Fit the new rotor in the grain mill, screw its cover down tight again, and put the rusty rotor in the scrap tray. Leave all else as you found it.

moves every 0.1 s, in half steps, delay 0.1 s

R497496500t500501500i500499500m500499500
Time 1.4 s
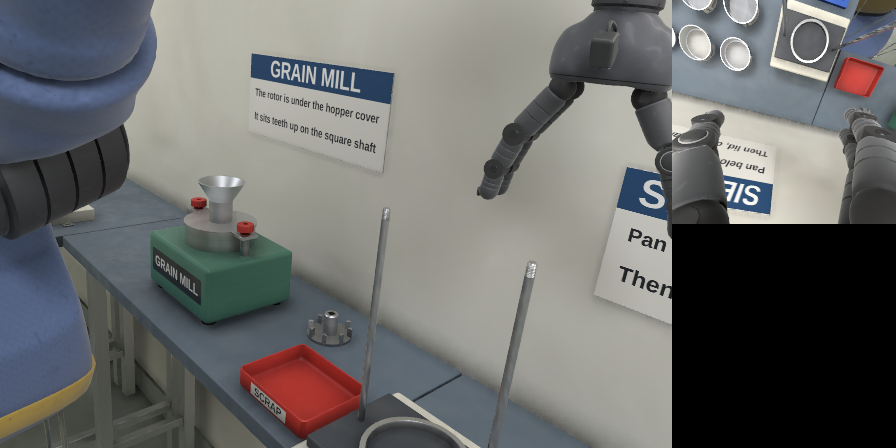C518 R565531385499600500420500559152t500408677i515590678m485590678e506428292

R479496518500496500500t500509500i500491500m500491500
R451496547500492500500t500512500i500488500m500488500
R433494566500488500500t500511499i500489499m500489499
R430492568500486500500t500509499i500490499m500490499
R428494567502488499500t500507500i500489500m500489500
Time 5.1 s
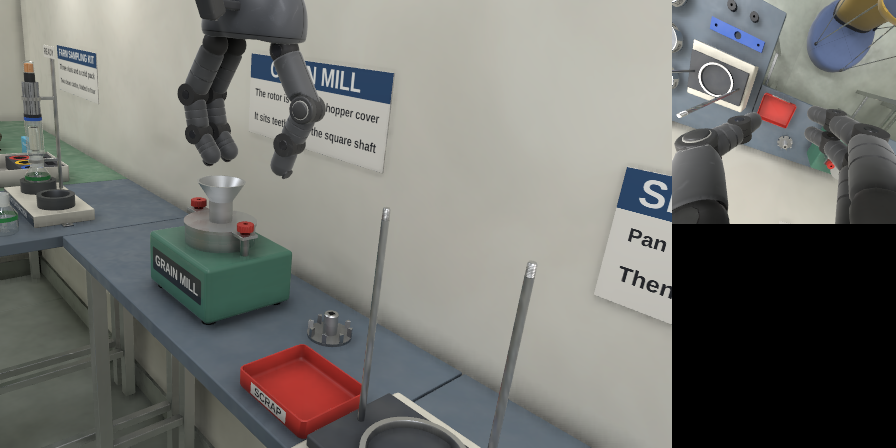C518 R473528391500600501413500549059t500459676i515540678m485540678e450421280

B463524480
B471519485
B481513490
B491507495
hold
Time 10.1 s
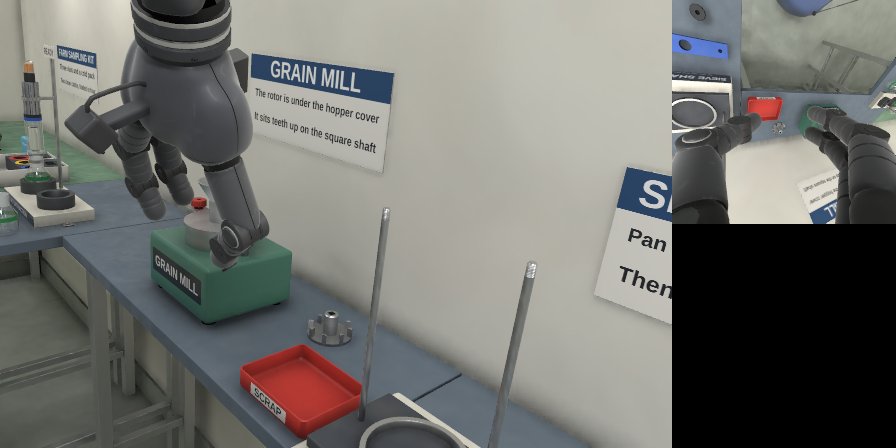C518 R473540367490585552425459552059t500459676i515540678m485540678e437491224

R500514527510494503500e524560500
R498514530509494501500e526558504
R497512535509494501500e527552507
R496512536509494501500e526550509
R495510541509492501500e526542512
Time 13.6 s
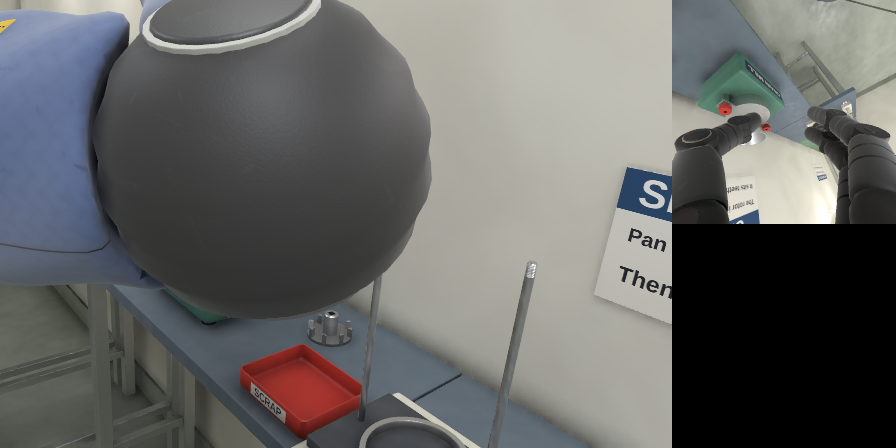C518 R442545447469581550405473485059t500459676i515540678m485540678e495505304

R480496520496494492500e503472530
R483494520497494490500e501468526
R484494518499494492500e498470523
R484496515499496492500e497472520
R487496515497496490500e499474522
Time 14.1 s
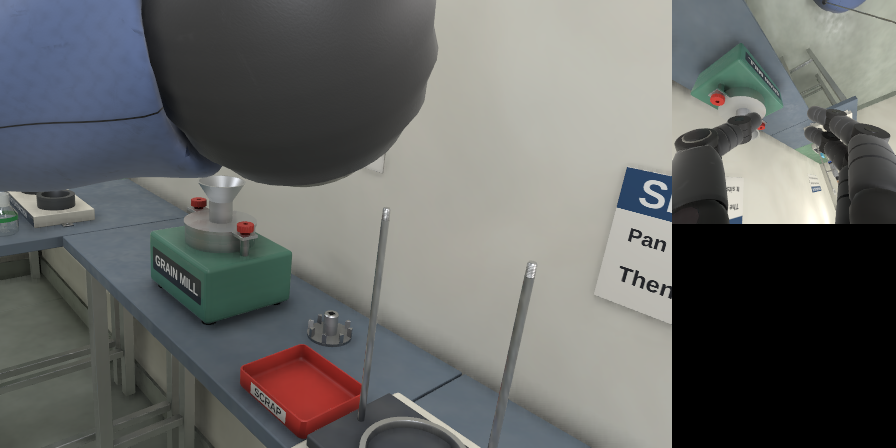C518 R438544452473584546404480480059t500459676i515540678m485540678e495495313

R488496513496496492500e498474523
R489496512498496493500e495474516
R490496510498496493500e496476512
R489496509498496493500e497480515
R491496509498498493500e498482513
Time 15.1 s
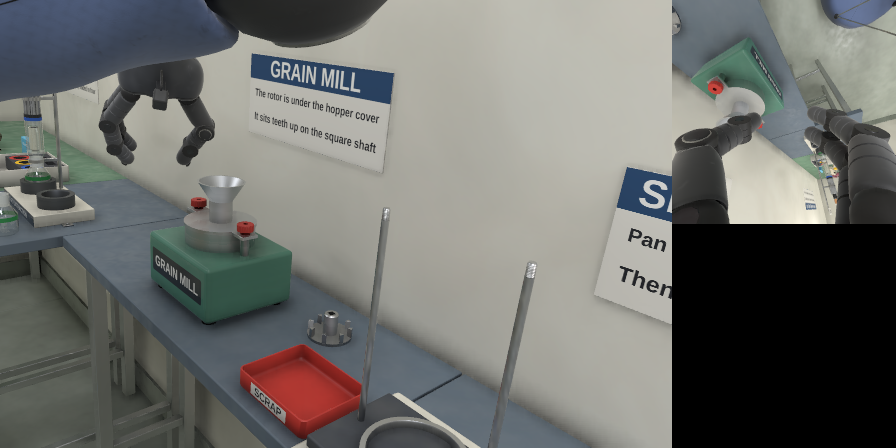C518 R435544457481589541404491475059t500459676i515540678m485540678e493482323

Re498494499
R495498504500500497500
hold
R496498502
hold
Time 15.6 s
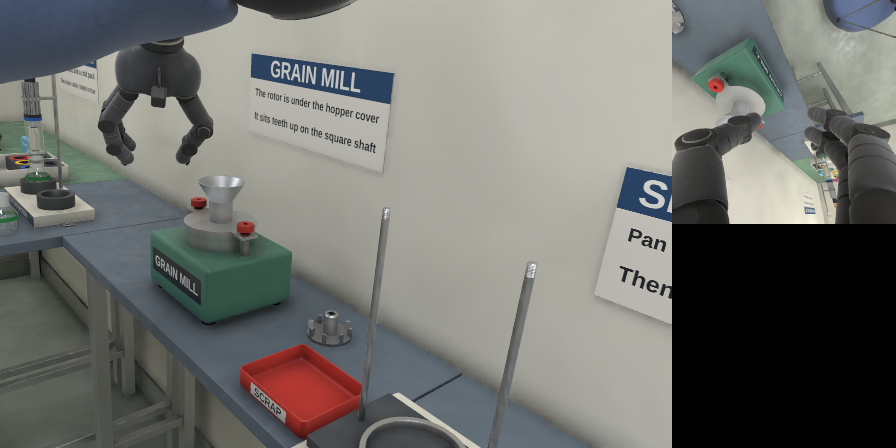C518 R435544458482590541404492475059t500459676i515540678m485540678e492480325

hold
hold
hold
R496498499
R497498498
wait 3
R510502534490498490500e491462550
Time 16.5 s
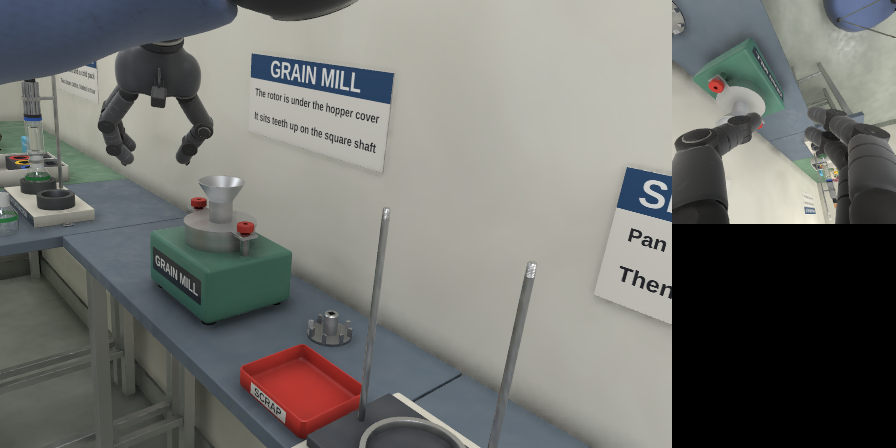C518 R435544458482590541404492475059t500459676i515540678m485540678e492480324

R522508568480498480500e473416609
R526512586475500477500e464412634
R529510583476500475500e461432635
R531510577476500475500e457446637
R530510574476502475500e449452638
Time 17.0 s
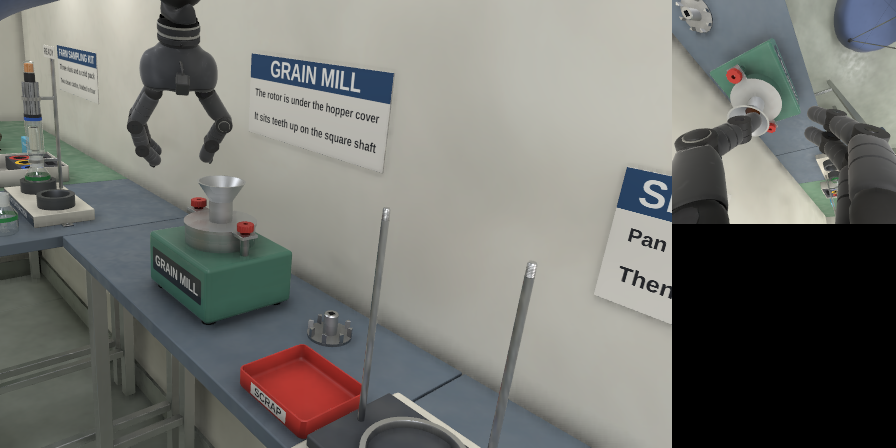C518 R442547476497597523404504473059t500458676i515540678m485540678e483461359

R529510576478502476500e443460636
R518506553485500484500
R505500521
hold
hold
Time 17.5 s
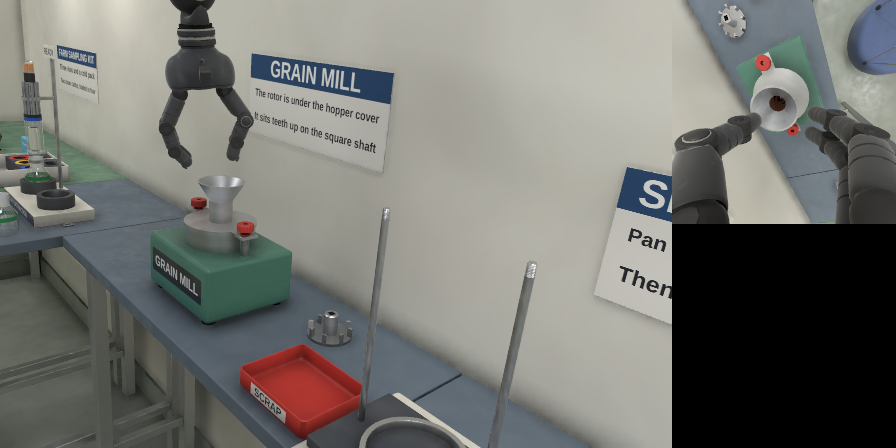C518 R448549488510599509405512472059t500458676i515540678m485540678e474455378

R525500483497500500500t500502500i500498500m500498500e494480481
R552502469495500504500t500504500e488458459
R564502460495500504500t500514497i500489498m500489498e485452449
R562506459496500505500t500505500i500495500m500495500e486462458
R553524465495502506500t500504501i500496501m500496501e501492471
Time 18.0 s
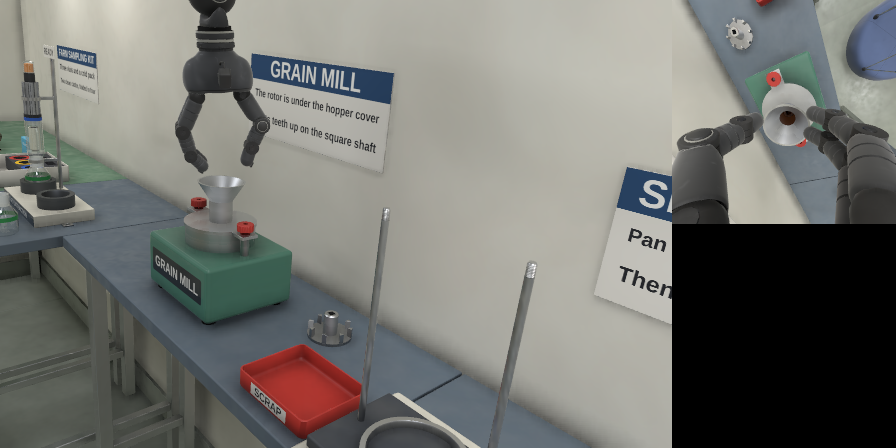C518 R461551480507600506404508472043t500468675i515533677m485533677e471445369

R542544473494502505500t500501501i500497501m500497501
R525564486495500504500t500501500i500499500m500499500
R511572495495500504500t500511497i500491498m500491498
R501568498495500504500t500501500i500498500m500498500
R496556499t500507498i500494499m500494499e516532519
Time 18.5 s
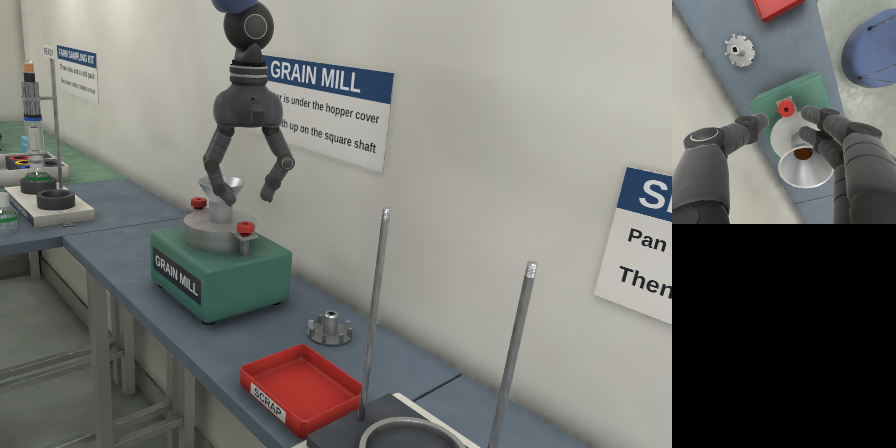C518 R468568476501600500404501472032t500473675i515528677m485528677e476454370

R496532499t500496502i500502501m500502501e509518509
R496508499500500500500
hold
hold
R499508502t500499500
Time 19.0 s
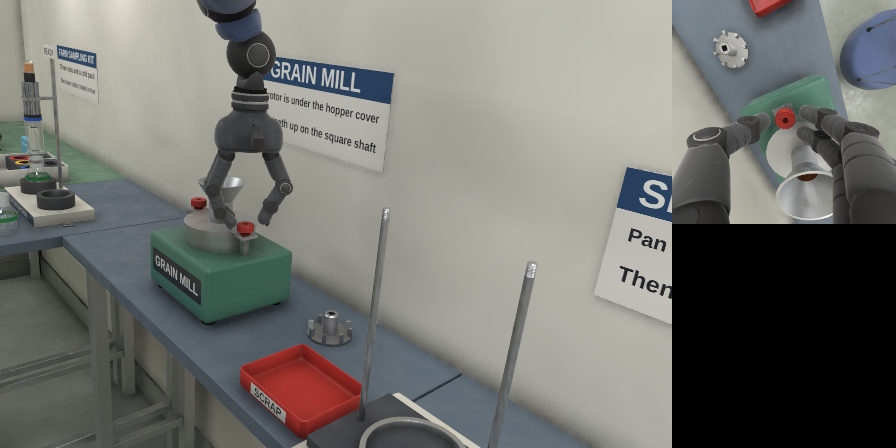C518 R468572476501600500404501472037t500470677i515529678m485529678e477455371

R498518503t500505500i500496500m500496500
R496514502t500511500i500489500m500489500
Rt500509498i500494499m500494499
Rt500503500i500498500m500498500
Rt500503499i500499500m500499500
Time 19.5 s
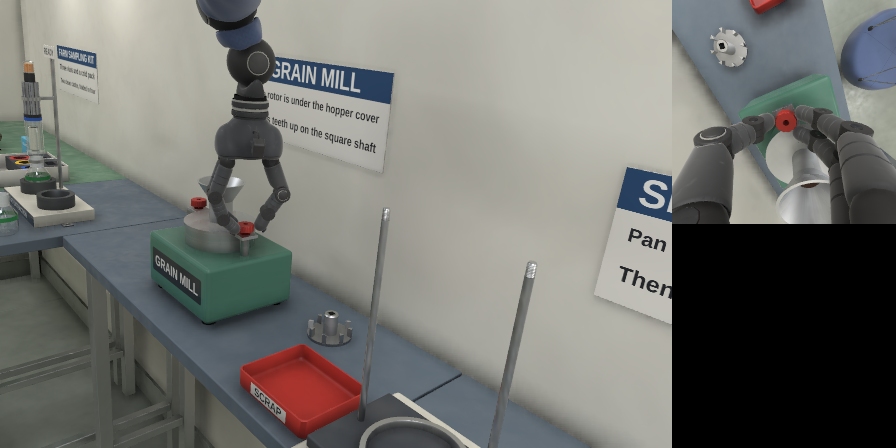C518 R468575476501600500404501472023t500477676i515523678m485522678e478457372

Rt500516495i500489497m500489497
Rt500528488i500479493m500479493
Rt500533483i500476490m500476490
R496496499500494500500t500531484m500478491
R496496499500460500500t500529485i500478491
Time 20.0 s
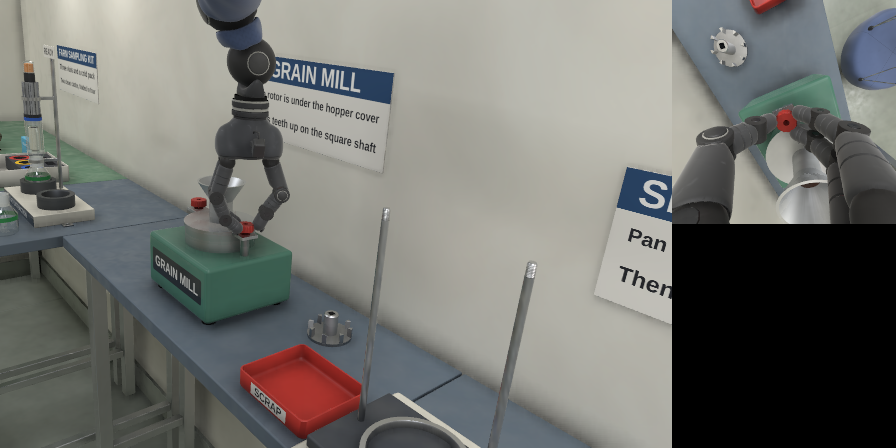C518 R468575477501600500406501467017t500480676i515520677m485519677e478457372

R496496499500424500500t500528486i500479491m500480492e489482505
R496496499500408500500t500527487i500479492m500481492
R496496499498404499500i500480492m500481493
R497496498498404499500e481476509
R497496498498410499500
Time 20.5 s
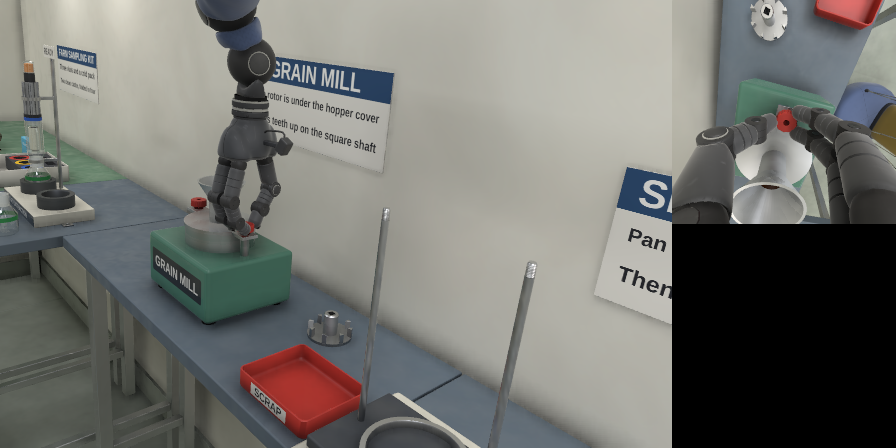C518 R467575477500600500456500410017t500480676i515520677m485519677e474451373

R497496498500444500500
R500496497t500526488i500481493m500482493
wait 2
Rt500513495i500490497m500491497
Rt500501500i500499500m500499500
Rt500499500i500501500m500501500
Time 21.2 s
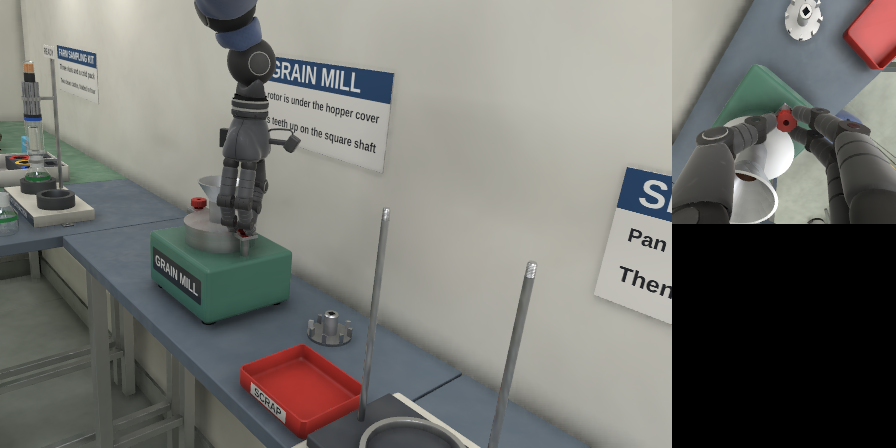C518 R467575477500600500479500402019t500478677i515520678m485519677e472449373

Rt500498500i500503500m500503500
Rt500498499i500504500m500504500
Rt500493499i500509500m500509500
Rt500486499i500513500m500516500
Rt500487500m500512500
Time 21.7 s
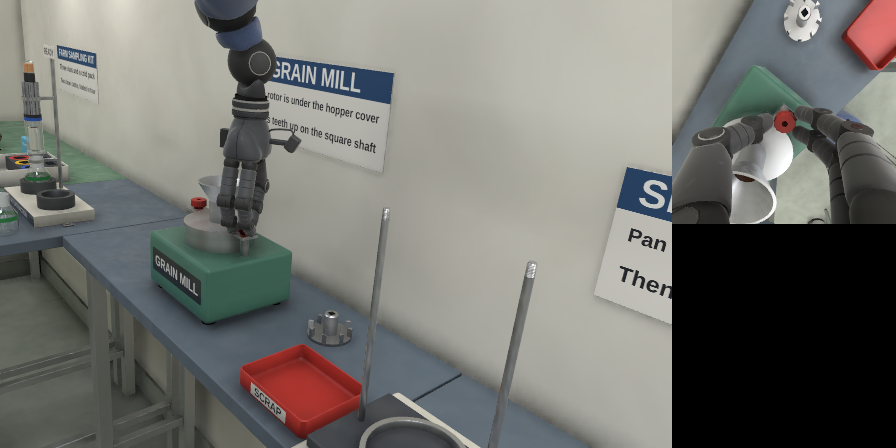C518 R468575476500600500479500402031t500472676i515526678m485526678e473449373

Rt500493500
hold
R497496500501516498500
R497494500501546498500
R497496500500566500500e513518499
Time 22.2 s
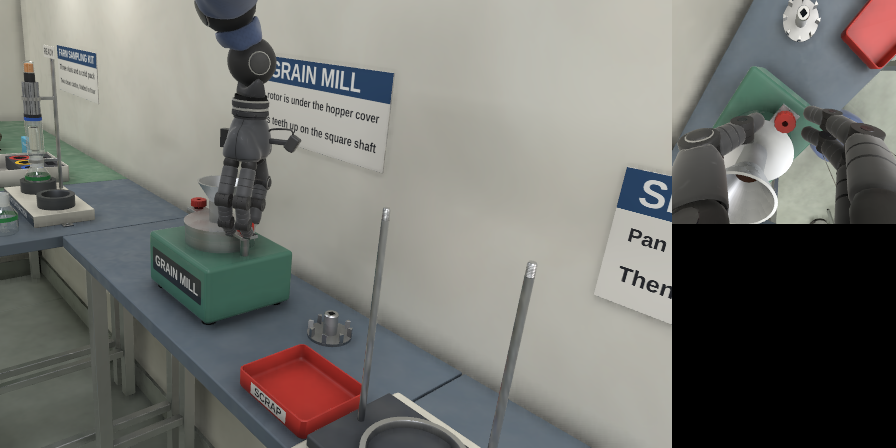C518 R468575476501600500470501405050t500462676i515535678m485535678e474450373

R498498499500572500500
R497498500500572500500
R497498500500572500500
R489498487500556500500e513516489
R477498464500526500500e510504470
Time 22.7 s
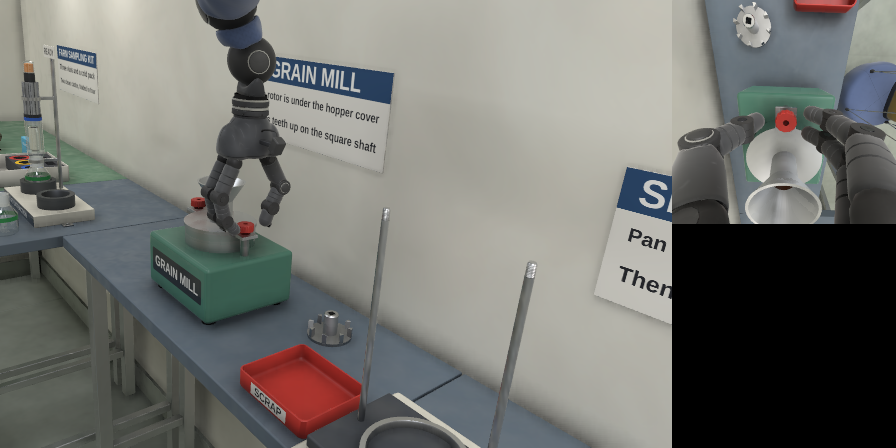C518 R467575476501600500417501444050t500462676i515535678m485535678e477455371

R471496472e506500478
R474496508e498502513
R471498533t500503500
R461500533t500506500
R458498517t500508499
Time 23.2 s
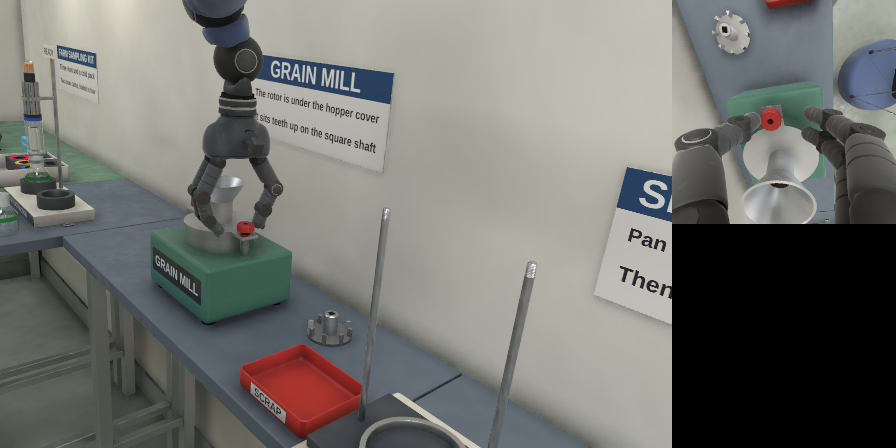C518 R461575476501600500413501450056t500457677i515535678m485536678e476454373

R462496495t500509499
R472496474t500508499
R483498458
R503498452
R527498453e513502455
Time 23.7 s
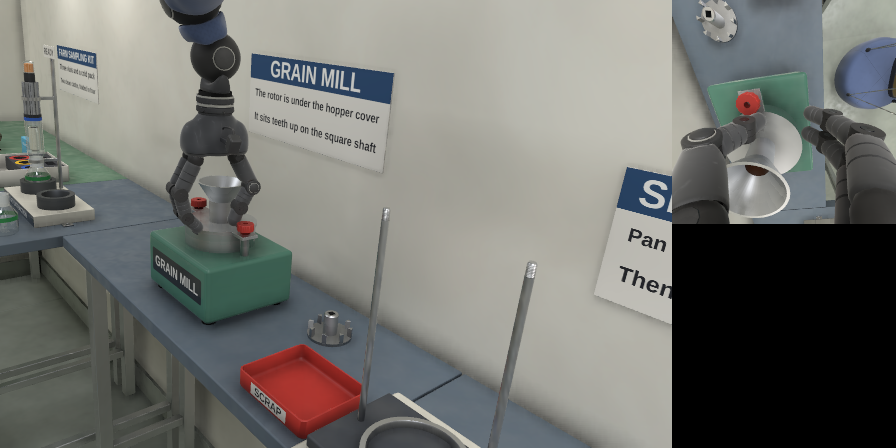C518 R454574472501600500414501449044t500469676i515535678m485536678e477454368

R537500470t500497501e509502467
R539500491t500495501
R532498511t500494501
R520496527t500494501
R506496539t500493501
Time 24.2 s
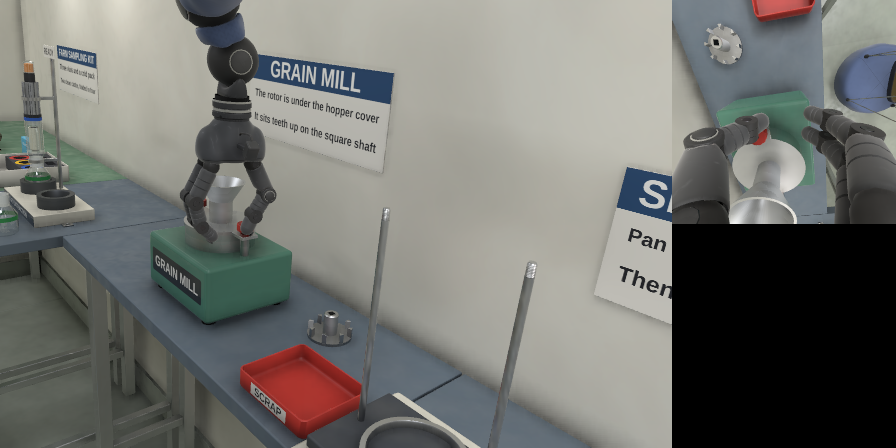C518 R464575468500600500413500450046t500467676i515535678m485536678e478455365

R487496548t500493501
R473498544
R461498533t500502500
R458496514t500505499e494498518
R462496495t500505499e498496503
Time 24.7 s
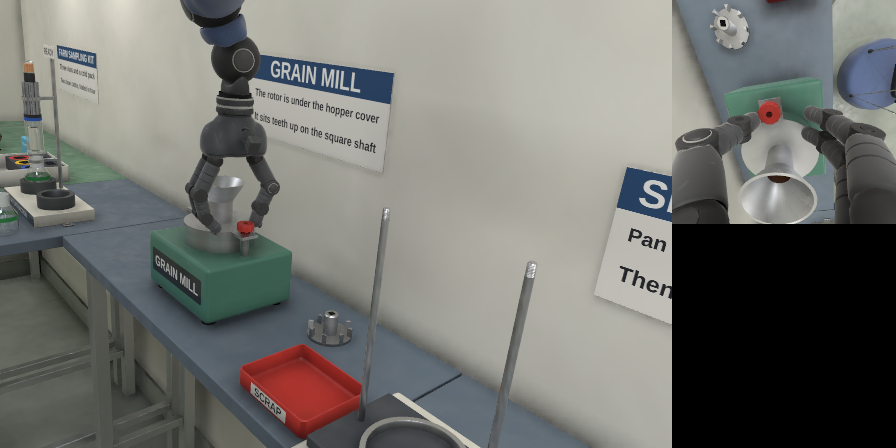C518 R458575477501600500413501450055t500458677i515535678m485536678e476454374

R472496477t500506499e505500484
R481498461t500507499e511504468
R501500451e515504459
R526500447t500503500e516506455
R539500464e514508463
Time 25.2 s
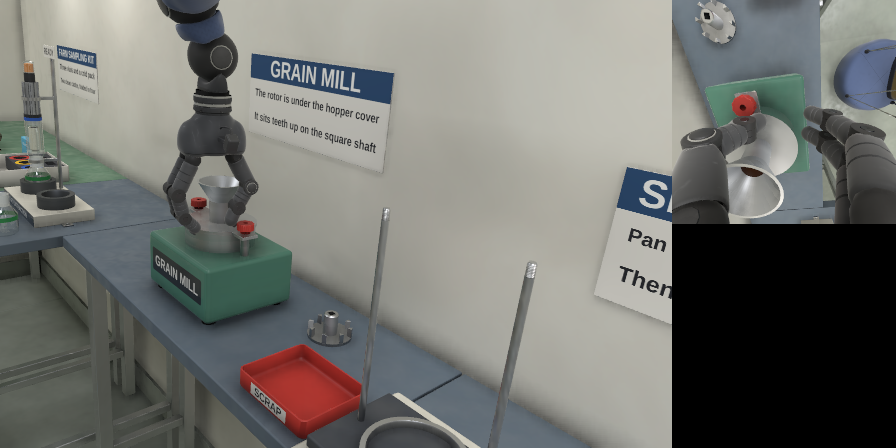C518 R455574469501600501414501448043t500470675i515535678m485536678e477454366

R541500488t500494502e509510484
R532498511t500494501e504506505
R520496527t500494501e499504519
R507496538t500493501
R489496546t500494501
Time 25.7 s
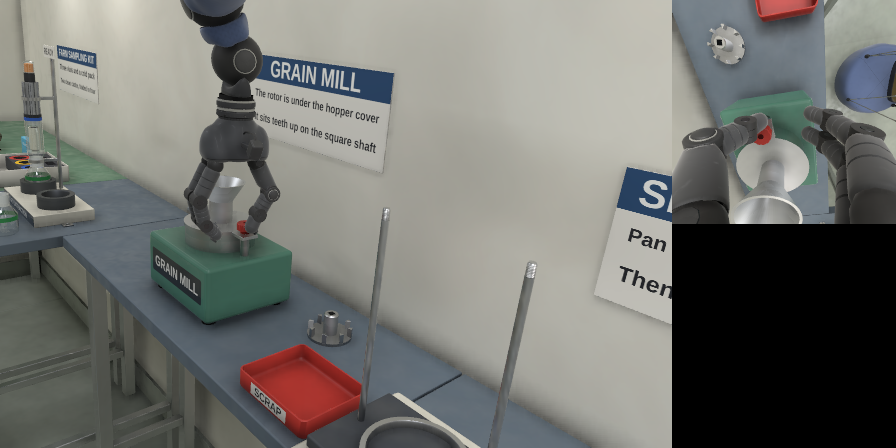C518 R464574469500600500413500450049t500464677i515535678m485536678e478455367

R473498544
R461498533t500502500
R459498515t500505499
R461496496t500506499
R471496479t500506499
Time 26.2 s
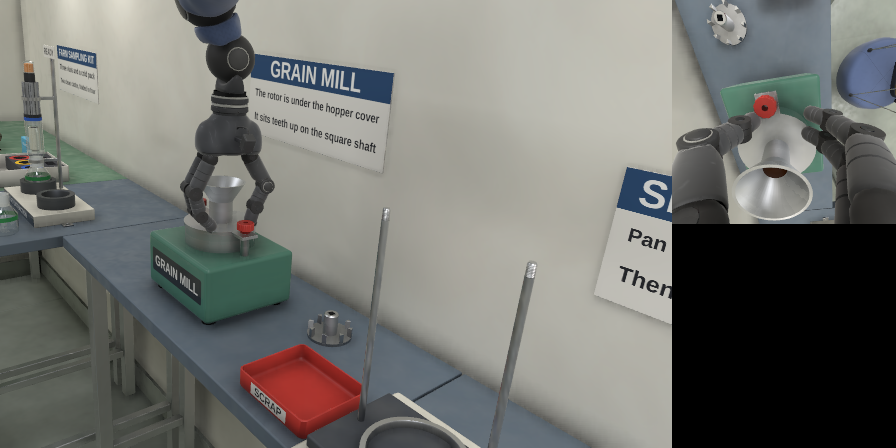C518 R457574477501600500414501450055t500458677i515535678m485536678e476455374

R481498461t500506499e508498469
R501498451t500506499e511498458
R525498446t500506499e514502453
R540498460
R543500485t500495501
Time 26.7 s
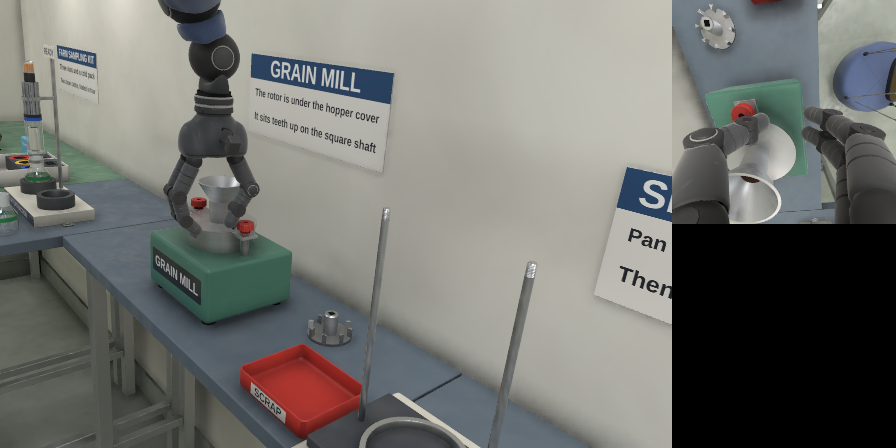C518 R458574466501600501414501449044t500469675i515535678m485536678e478454364

R535500510t500494501
R521496525t500494501
R506496536t500494501
R490496545
R474496543t500499501
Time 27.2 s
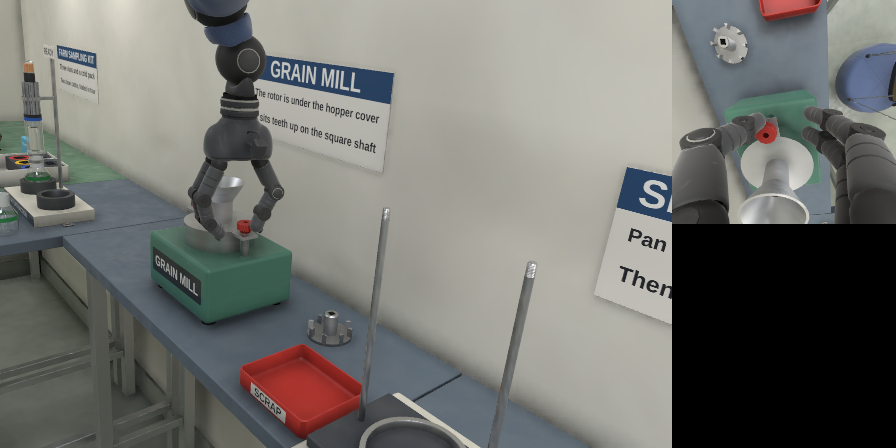C518 R464574472500600500413500450054t500459677i515535678m485536678e478455369

R461498533e490498535
R458496517t500505500
R460496498t500506499
R469498478t500506499
R481498461t500506499
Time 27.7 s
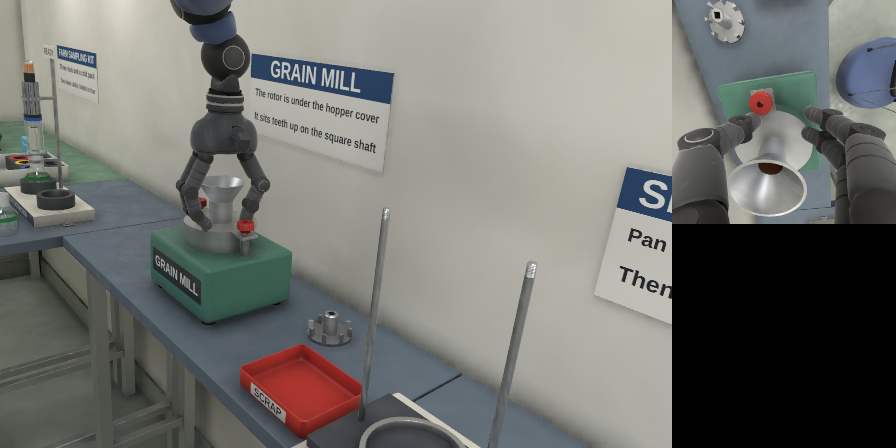C518 R456574476501600500414501449054t500459677i515535678m485536678e476454373

R499498454t500505499
R522498447
R539498457
R543500482t500494501e507504480
R533500509t500494501
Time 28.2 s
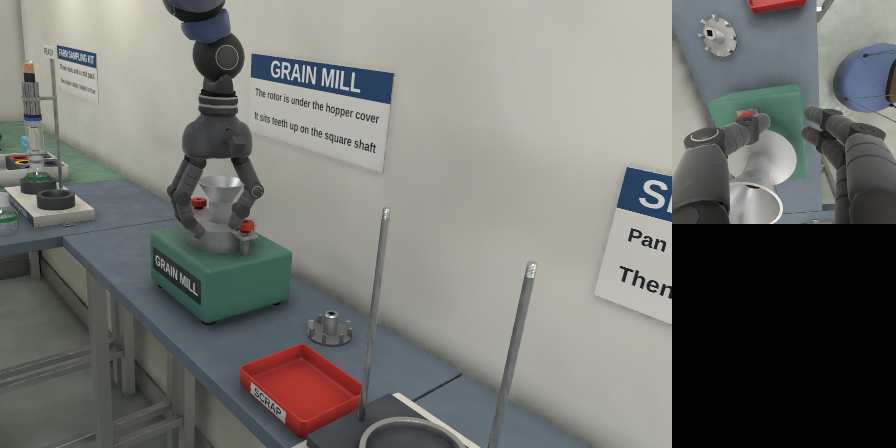C518 R460574465500600501414501449044t500469676i515535678m485536678e479455363

R521496525t500495501
R507496535t500495501
R490496545t500495501
R487496545
R497498535
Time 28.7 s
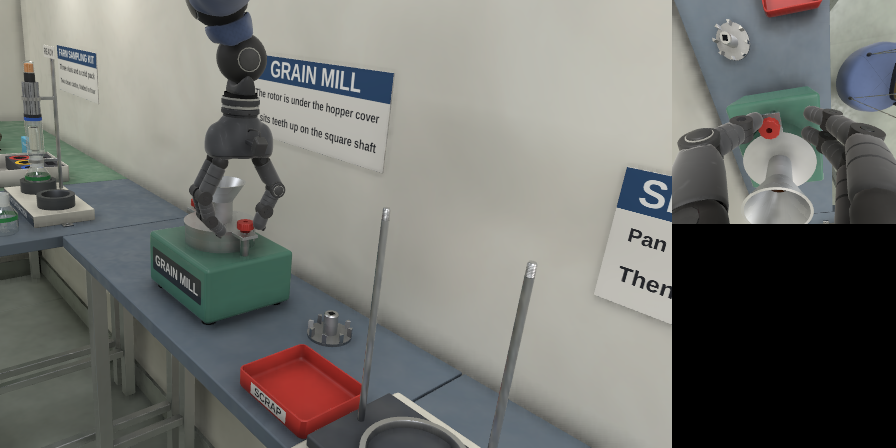C518 R464574475500600500413500450054t500459677i515535678m485536678e477455371

R505496521t500503499
Rt500502500
Rt500502500
R497498500
hold
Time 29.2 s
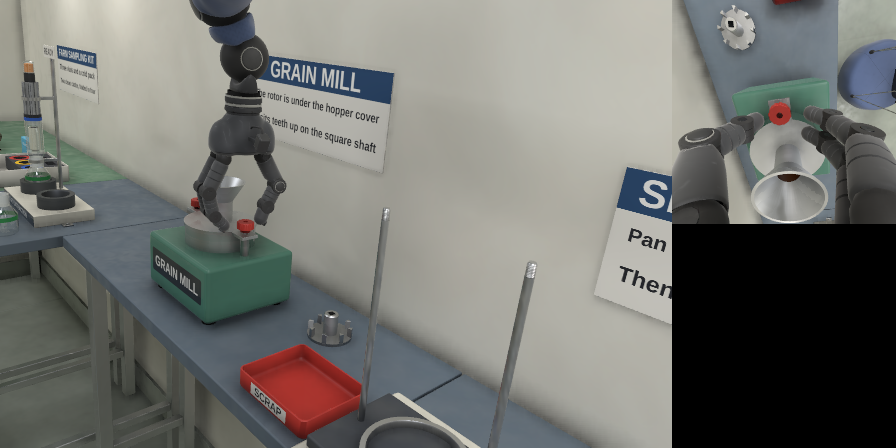C518 R464574477500600500414500450050t500463677i515535678m485536678e477455373

hold
R494498464e509498467
R494496436e514496441
R494494468
R488498516t500504499
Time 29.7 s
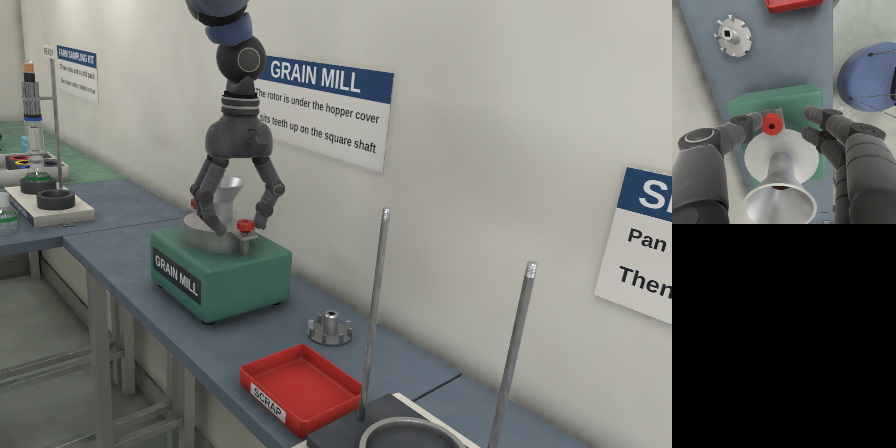C518 R464574470501600501414501450053t500459677i515535678m485536678e478454366

R477498542t500505499
R462498542t500506499
R456498523t500508499
R458496499t500509498
R466496478t500508498
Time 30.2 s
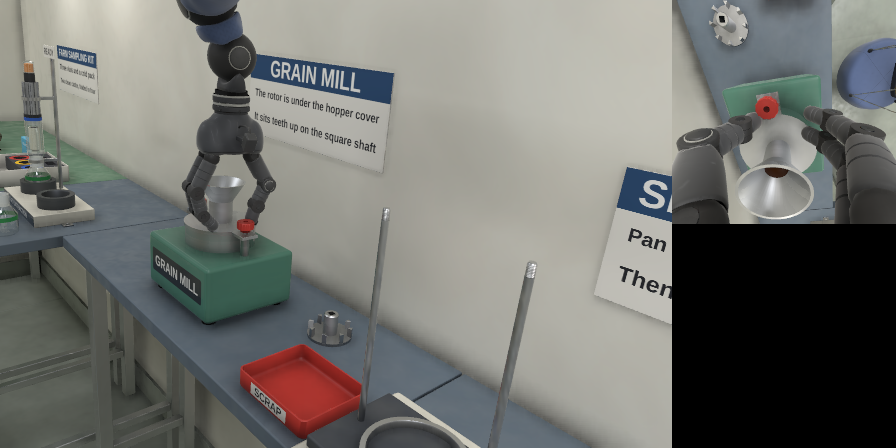C518 R458574477501600500414501450053t500460677i515535678m485536678e476454374

R479498465t500508498e507498473
R500498453t500506499e511498461
R519498450e516504455
R535498466t500497501e514508463
R539500487t500496501e509510481
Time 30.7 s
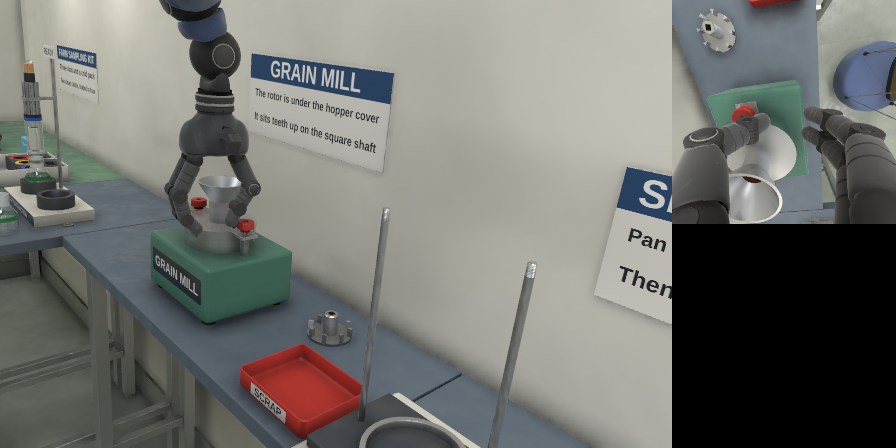C518 R458574466501600501414501449043t500470675i515535678m485536678e478454364

R532498511t500495502e503508502
R521496525t500494502e499506519
R505496538t500493502e496504532
R490498545t500494501e492504541
R474500543e491504543
